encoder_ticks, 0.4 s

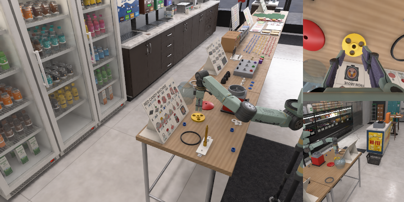R joints -47 107 79 73 76 105 139, 801 84 103, -1 -1 -100, -19 98 -1, 48. Torso joints 566. Base. Camera 409 1404 998, 44 -73 -53, -87 -50 -3
1514,3265,2945,2880,2912,3246,3631,48,566,0,0,2048

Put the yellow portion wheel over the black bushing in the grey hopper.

1507,3251,2956,2897,2925,3229,3619,48,566,0,0,2048
